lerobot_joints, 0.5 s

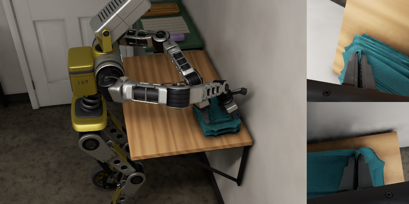R joints 106 38 -123 84 -95 47 46, 607 -229 85, 47 5 -88, 8 -100 -1, 4. L joints 94 -22 -106 56 89 -56 90, 467 -241 84, 29 -32 -90, -9 93 -36, 3. Torso joints 379. Base. Camera 24 -1400 1186, 13 76 -63, 99 -17 0
{"right_j1.pos": 105.8, "right_j2.pos": 38.3, "right_j3.pos": -123.5, "right_j4.pos": 83.9, "right_j5.pos": -94.9, "right_j6.pos": 46.6, "right_j7.pos": 45.7, "right_grip.pos": 4, "left_j1.pos": 94.5, "left_j2.pos": -21.7, "left_j3.pos": -105.8, "left_j4.pos": 56.4, "left_j5.pos": 88.8, "left_j6.pos": -56.1, "left_j7.pos": 90.3, "left_grip.pos": 3, "t1.pos": 378.9, "forward.pos": 0.0, "left.pos": 0.0, "turn_left.pos": 0.0}

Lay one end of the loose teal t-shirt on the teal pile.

{"right_j1.pos": 106.0, "right_j2.pos": 38.5, "right_j3.pos": -123.3, "right_j4.pos": 83.7, "right_j5.pos": -94.6, "right_j6.pos": 46.8, "right_j7.pos": 45.1, "right_grip.pos": 4, "left_j1.pos": 94.5, "left_j2.pos": -21.5, "left_j3.pos": -105.5, "left_j4.pos": 56.6, "left_j5.pos": 88.6, "left_j6.pos": -55.5, "left_j7.pos": 90.7, "left_grip.pos": 3, "t1.pos": 378.9, "forward.pos": -0.1, "left.pos": 0.0, "turn_left.pos": 0.0}
